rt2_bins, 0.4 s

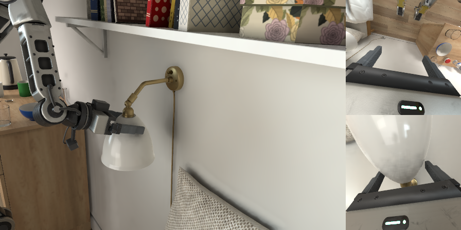R 436 -458 1088, 95 0 -31, 0 100 0, 110. L 277 -41 1309, 0 0 -100, 0 100 0, 110. Camera 107 -1063 1369, 59 73 -35, 79 -61 5

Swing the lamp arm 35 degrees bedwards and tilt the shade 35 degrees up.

0 130 128 127 128 128 128 0 128 128 128 128 128 128 0
